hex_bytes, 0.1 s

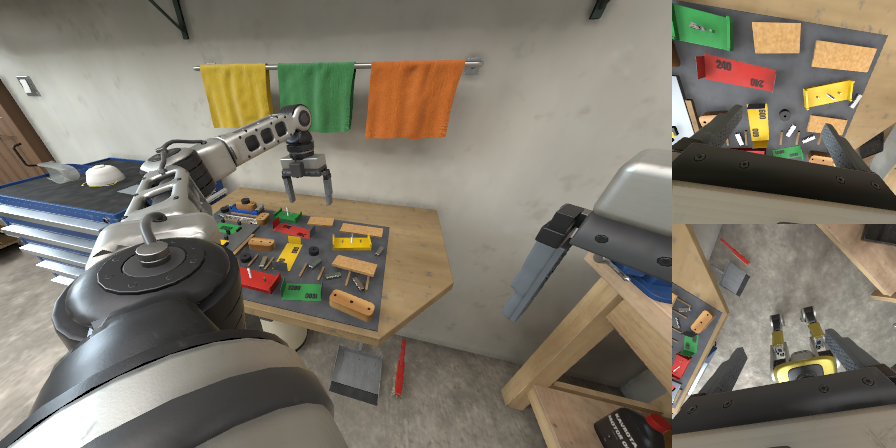R 181 151 68, 0 100 0, 56 0 -83, 110. L -74 282 578, 11 99 -6, 92 -13 -38, 110. Base. Head 56 32. Camera 432, 0 54 84, 100 0 0

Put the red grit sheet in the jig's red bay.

80080080080080080000083A7F17FA84380C7FC000800800800800800
